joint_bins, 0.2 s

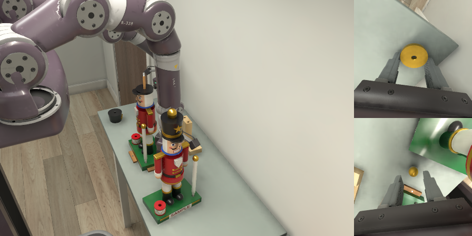R joints -10 65 29 83 -8 4 -113, 409 -130 59, 0 -1 -100, -75 -66 1, 42. L joints 14 107 3 22 11 47 -90, 574 283 18, 6 -13 -99, 93 36 1, 52. Torso joints 924. Base. Camera 116 -797 780, 34 73 -59, 91 -42 1

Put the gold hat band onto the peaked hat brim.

128 128 128 128 128 128 128 115 127 83 147 177 133 105 122 130 129 128 128 128
